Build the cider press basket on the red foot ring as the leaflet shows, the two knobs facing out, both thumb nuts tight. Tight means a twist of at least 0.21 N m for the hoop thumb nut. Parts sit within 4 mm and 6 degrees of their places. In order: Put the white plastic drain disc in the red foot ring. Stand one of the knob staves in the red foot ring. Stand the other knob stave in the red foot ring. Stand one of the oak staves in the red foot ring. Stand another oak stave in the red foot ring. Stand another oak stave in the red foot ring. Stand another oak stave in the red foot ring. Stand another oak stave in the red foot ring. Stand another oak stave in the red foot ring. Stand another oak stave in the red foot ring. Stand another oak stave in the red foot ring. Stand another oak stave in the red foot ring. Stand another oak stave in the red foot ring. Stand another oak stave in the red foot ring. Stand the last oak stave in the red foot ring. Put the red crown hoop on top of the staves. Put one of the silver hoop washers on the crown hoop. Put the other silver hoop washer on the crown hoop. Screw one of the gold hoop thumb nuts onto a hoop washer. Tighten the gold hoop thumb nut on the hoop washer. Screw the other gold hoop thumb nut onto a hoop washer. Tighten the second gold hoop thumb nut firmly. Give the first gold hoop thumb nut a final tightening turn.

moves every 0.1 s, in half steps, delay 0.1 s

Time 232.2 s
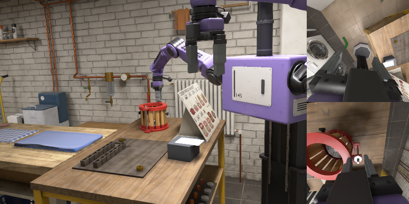C511 R505584704500600500530500595041e532500630 L532518429500600500451500587094e614477438

R463390446500486500500e499444445
R443416415500480500500e487448429
R425448392500474500500e480454418
R418476377498472499500e477462413
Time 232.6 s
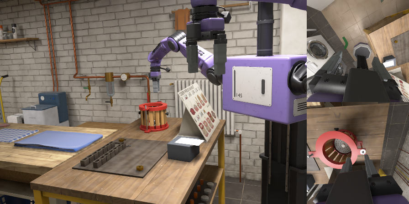C511 R501568698500600500525500597041e532491623 L532518429500600500451500587094e614477438

R416492370498470499500
R419500365498470499500
R424500362498468499500
R427500361498468499500
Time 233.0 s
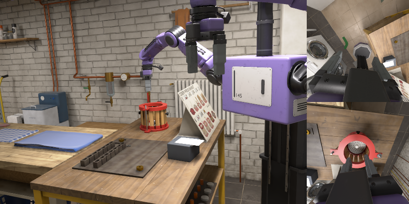C511 R488565679500600500510500600041e529485609 L532518429500600500451500587094e614477438

R429500360500468500500
R434502357500470500500e493486416
R441506355500470500500e496488413
R448508353498470499500e500490416
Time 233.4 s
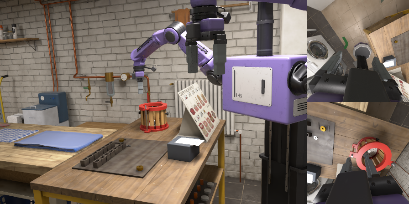C511 R476565657500600500492500600041e528482596 L532518429500600500451500587094e614477438

R453510351498470499500e505492420
R457514352498470499500e507494425
R460520355498470499500e506500428
R466542363498470499500
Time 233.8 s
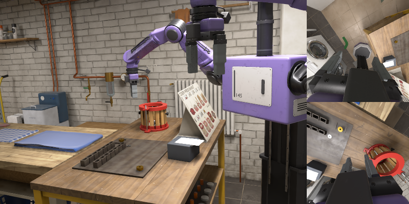C511 R468566634500600500476500597041e528481583 L532518429500600500451500587094e614477438

R475570376498468499500
R481596389500468500500
R487610397500468500500
R487616401499470502500e474542458
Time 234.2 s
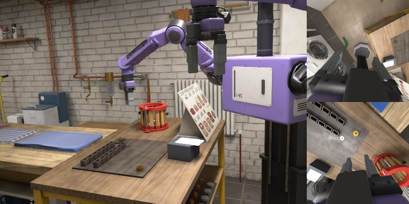C511 R464575614500600500460500592041e527483574 L532518428500600500451500587094e614477438

R488618400497470501500
R490620407497472501500
R491624417500476500500
R492616439499482502500
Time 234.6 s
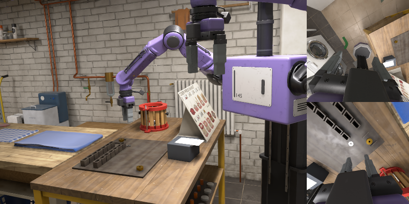C511 R462594598500600500446500584041e522490568 L532518429500600500451500587094e614477438

R496598461
R498566480499494502500e479538493
R500536494
hold
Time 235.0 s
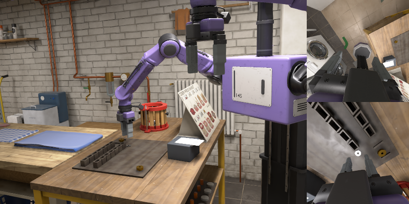C511 R461610590500600500439500579041e517498566 L532518429500600500451500587094e614477438

hold
hold
hold
hold
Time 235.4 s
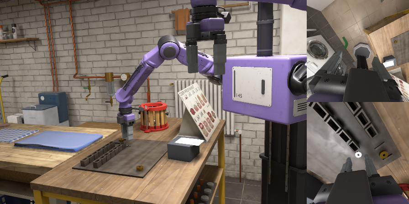C511 R461612590500600500439500579041e517499565 L532518429500600500451500587094e614477438

R501510503
R501520503
R503536503
R503546503
R503546503
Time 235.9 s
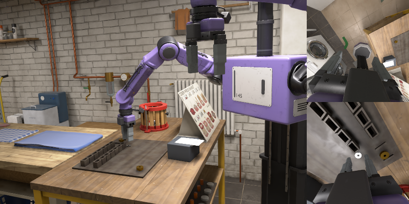C511 R461614590500600500439500579041e516501566 L532518429500600500451500587094e614477438

R501540503
R501528503
R500518500
hold
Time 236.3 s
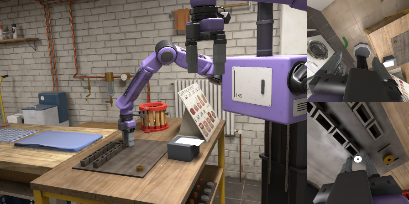C511 R461621591500600500439500579041e514505567 L532518429500600500451500587094e614477438

hold
hold
hold
R500500500500500500460
hold
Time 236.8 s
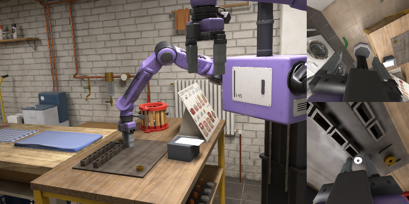C511 R461622591500600500439500579041e513506567 L532518429500600500451500587094e614477438

hold
hold
R501490503
R501476503
R505450516
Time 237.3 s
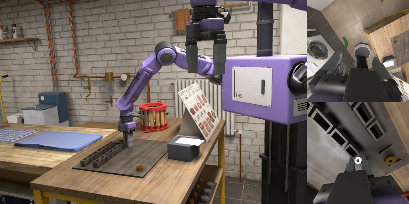C511 R461622591500600500439500579023e513506567 L532518429500600500451500587094e614477438

R511424539e522450509
R516402562e527438519
R519390579e533432527
R523386587e535432534
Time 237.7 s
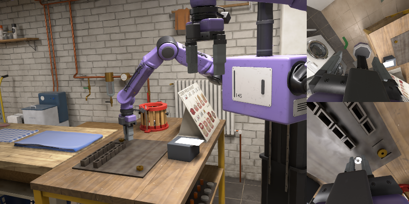C511 R462612595500600500439500579023e516499568 L532518428500600500451500587094e614477438

R526384590e539434536
R528384591e541438536
R528384589e542442534
R532396596e538452539
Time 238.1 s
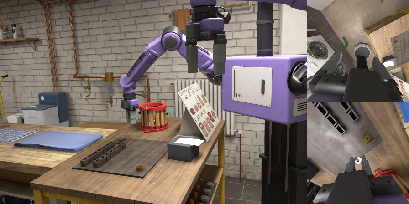C511 R466594609499600500439500579023e522488574 L532518429500600500451500587094e614477438

R539416609e528462549
R547440622e521472559
R553458628e517480566
R558470632e514486568
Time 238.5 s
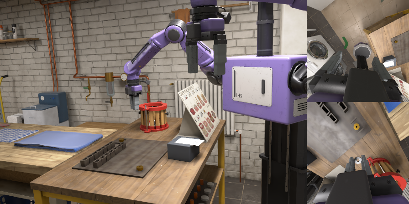C511 R471579625500600500439500579023e528481581 L532518428500600500451500587094e614477438

R561474631e514492568
R556478614
R545482590
R530488558
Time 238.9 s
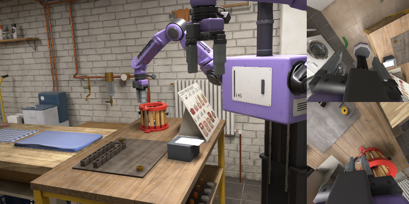C511 R480575645500600499439500579023e530479592 L532518429500600500451500587094e614477438

R517494533
hold
hold
hold
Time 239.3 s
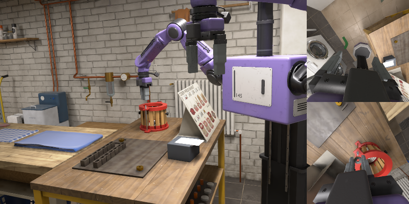C511 R484574653500600500439500579023e531479596 L532518429500600500451500587094e614477438

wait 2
R501504498
R501510498
R501514498
R501516498
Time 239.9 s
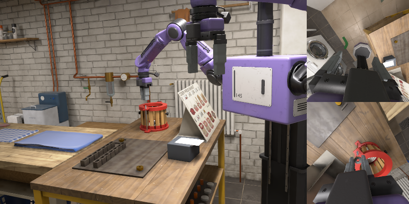C511 R484574653500600500439500579023e531479596 L532518429500600500451500587094e614477438

R501516498
R500514500
R500514500
R500514500
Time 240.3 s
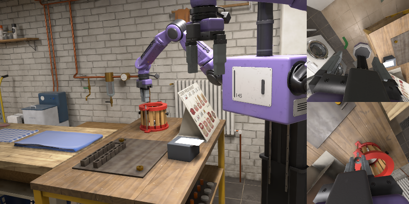C511 R484577653500600500439500579023e530480596 L532518429500600500451500587094e614477438

R500516500
R500516500
R500516500
R500516500
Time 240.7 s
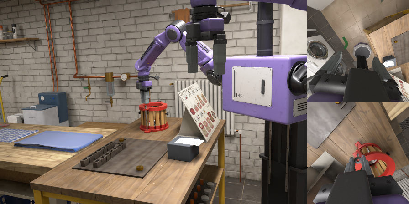C511 R484579653500600500439500579023e530480597 L532518429500600500451500587094e614477438

R503516499
R503516499
R501516498
R500514500
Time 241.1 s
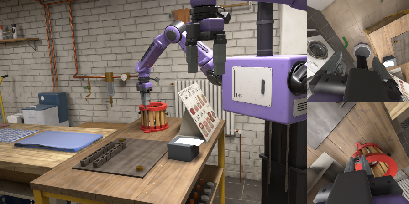C511 R484582653500600500439500579023e529481598 L532518429500600500451500587094e614477438

R500514500
R500514500
R500516500
R500516500
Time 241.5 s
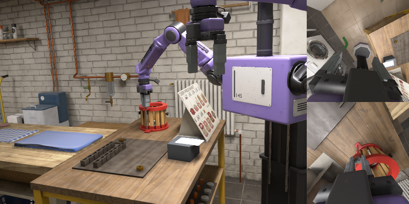C511 R484584652500600500439500579023e528482598 L532518429500600500451500587094e614477438

R500516500
R500516500
R500512500
hold
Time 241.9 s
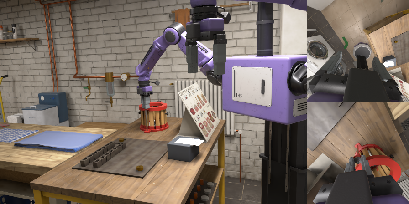C511 R484587653500600500439500579023e527483599 L532518429500600500451500587094e614477438

hold
R500502500500500500512
hold
hold
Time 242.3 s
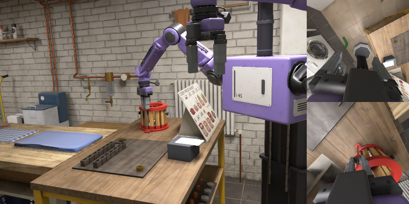C511 R484587652500600500439500579028e527483599 L532518429500600500451500587094e614477438

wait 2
R502492501
R500476500500500500509
R490458486500496500500e507486477
R473442466500490500500
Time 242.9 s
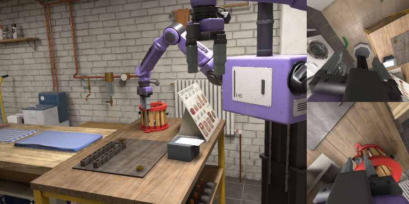C511 R484586653500600500439500579044e527483599 L532518429500600500451500587094e614477438

R451450438500482500500
R430470410500476500500
R417496393500470500500
R408516387500466500500e473522454
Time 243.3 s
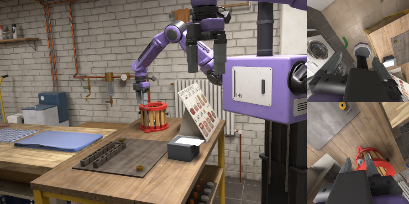C511 R478579645500600500433500574044e528481593 L532518429500600500451500587094e614477438

R410534389498466499500
R415554393498464499500
R421574399498464499500
R430594410499464502500
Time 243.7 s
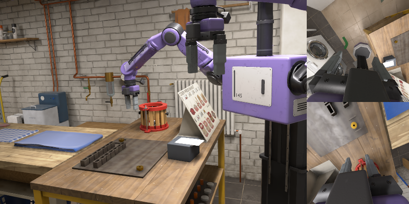C511 R464583628501600500421500561044e523485587 L532518429500600500451500587094e614477438

R437606421499466502500
R443614429499468502500e449582482
R455604444499476502500
R472586464499484502500
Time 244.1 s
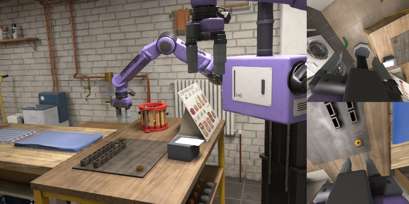C511 R453598614501600500411501545044e516496584 L532518429500600500451500587094e614477438

R485558481499492502500
R496532494
hold
hold
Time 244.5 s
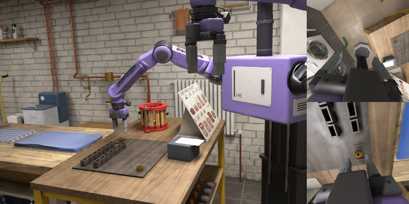C511 R450609609501600500408501538044e511504583 L532518429500600500451500587094e614477438

hold
R500502500
R500510500
R501520503
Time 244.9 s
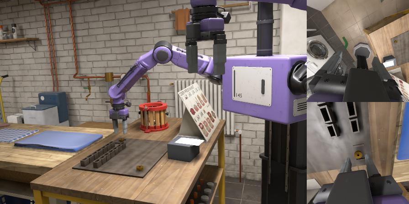C511 R450610610500600500408500538044e511504583 L532518429500600500451500587094e614477438

R501540504
R503556505
R501558504
R501548503
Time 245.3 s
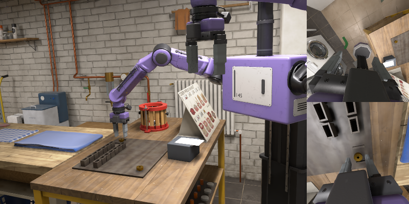C511 R450616610500600500408500538044e510508584 L532518429500600500451500587094e614477438

R500528500
hold
R502504501
hold
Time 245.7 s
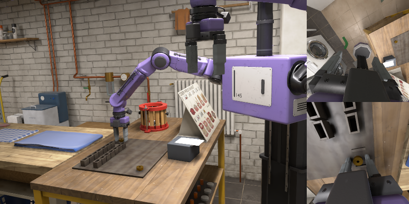C511 R450621610500600500408500538044e508512585 L532518429500600500451500587094e614477438

R502500501500500500460
R500500500500500500460
R500500500500500500471
hold
R500498500
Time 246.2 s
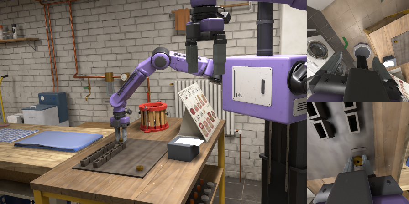C511 R450621610500600500408500538029e508512585 L532518429500600500451500587094e614477438

R500482500
R501460503
R506424508
R514390515e532426493
R526370529
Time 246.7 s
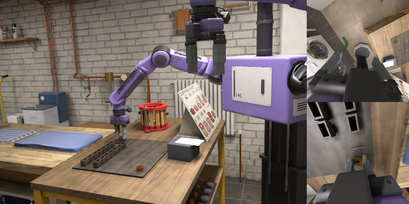C511 R450616611500600500408500538029e510508585 L532518429500600500451500587094e614477438

R537364543
R550368560
R557376571
R567390585e559424525
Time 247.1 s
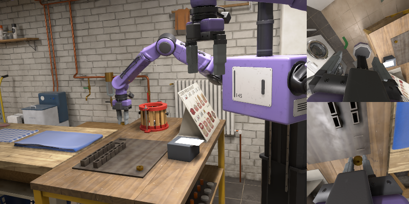C511 R454596616499600500408500538029e517494585 L532518428500600500451500587094e614477438

R577404594e558434529
R586424605e554444534
R590442611
R594458614
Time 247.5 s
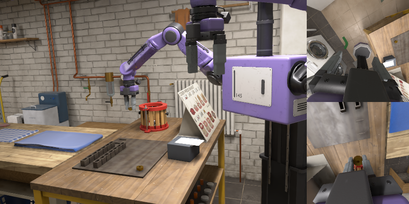C511 R465580630500600500408500538029e526483590 L532518429500600500451500587094e614477438

R592468612
R577476594
R559484571
R535490543
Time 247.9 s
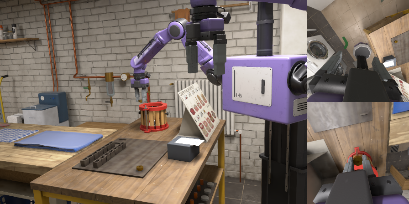C511 R480574647500600500408500538029e533477598 L532518429500600500451500587094e614477438

hold
hold
hold
hold
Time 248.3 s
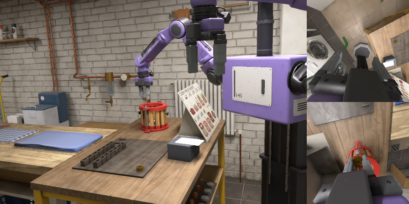C511 R484573652500600500408500538029e535476601 L532518429500600500451500587094e614477438

hold
hold
hold
R501498498
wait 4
R500504500
R500508500
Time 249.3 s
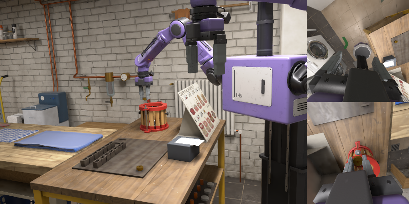C511 R484573652500600500408500538029e535476601 L532518429500600500451500587094e614477438

R502512501
R502514501
R503516499e493504496
R501516498
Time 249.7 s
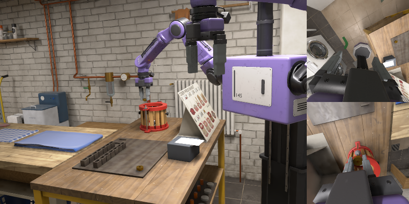C511 R484574653500600500408500538029e535477601 L532518429500600500451500587094e614477438

R501516498
R500514500501500503500
R500514500
R502514501
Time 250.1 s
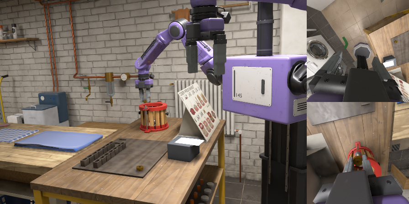C511 R484577652500600500408500538029e533478601 L532518429500600500451500587094e614477438

R502516501
R500516500
R500516500
R500514500
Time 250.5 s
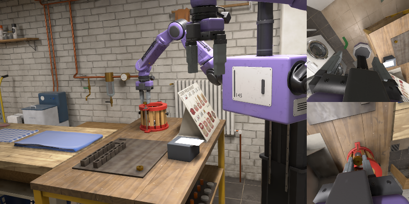C511 R484579652499600500408499538029e533478601 L532518429500600500451500587094e614477438

R500514500
R501514498
R501514498
R500516500
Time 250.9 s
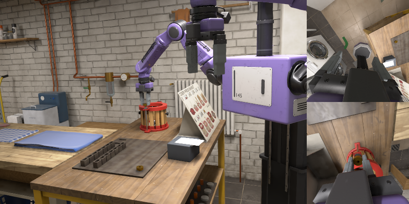C511 R484582652499600500408499538029e532479602 L532518429500600500451500587094e614477438

R500514500
R500510500
R500500500
hold
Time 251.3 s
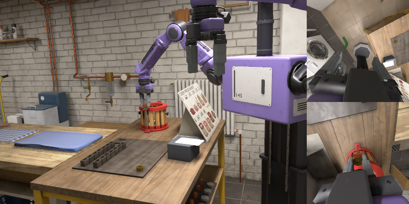C511 R484584652499600501408499538028e532480603 L532518429500600500451500587094e614477438

hold
hold
hold
hold
R500500500500546500500
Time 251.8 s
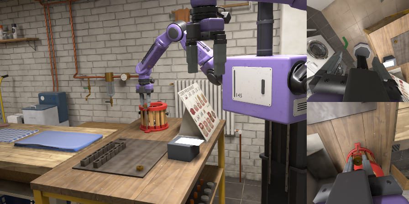C511 R484584652499600500408499538028e532480603 L532518429500600500451500587094e614477438

R500500500500592500500
R500500500500630500500
R500500500500646500500e466520455
R500500500500650500500
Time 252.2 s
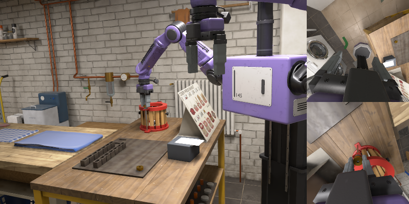C511 R484584652499600500434499575028e529481600 L532518429500600500451500587094e614477438

R500500500499652502500
R500500500499652502500e470526461
R501500498497652501500
R501500498498652499500
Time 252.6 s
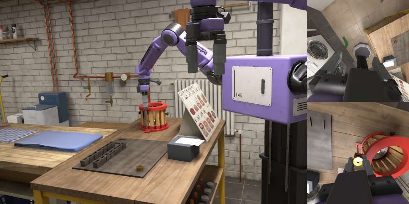C511 R484584653499600501511499599028e525484593 L532518429500600500451500587094e614477438

R501500498498652499500e476526469
R501500498498652499500
R501500498499652502500
R501500498499652502500e483524476
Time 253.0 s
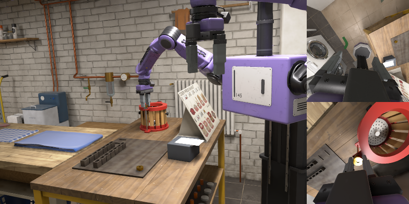C511 R484584653500600500580500560028e521488588 L532518429500600500451500587094e614477438

R501500498499654502500
R500500500500654500500
R500500500500654500500e485522482
R500500500500652500500
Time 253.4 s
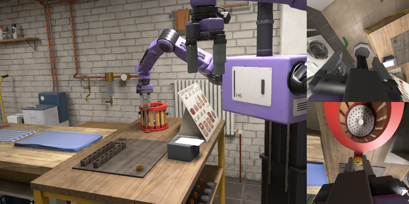C511 R484584653500600500598500481028e518492585 L532518429500600500451500587094e614477438

R500500500499652502500
R500500500499652502500e490518486
R500500500499654502500
R501500498500654500500
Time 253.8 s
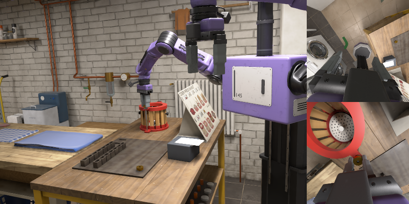C511 R484584653499600500553501415028e516494583 L532518429500600500451500587094e614477438

R501500498500646500500e491516489
R501500498500606500500
R501500498500562500500
hold
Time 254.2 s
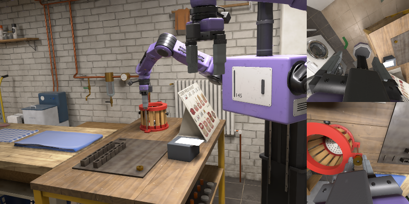C511 R484584653500600501484501401028e515497581 L532518429500600500451500587094e614477438

hold
hold
hold
R500500500500500500510
hold
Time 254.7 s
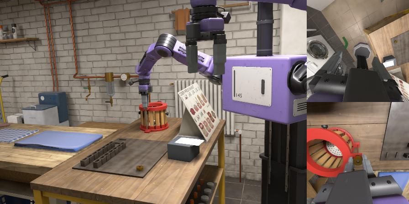C511 R484584653500600501477501403028e515497581 L532518429500600500451500587094e614477438

hold
hold
R500500500500492500500
R500500500500456500500
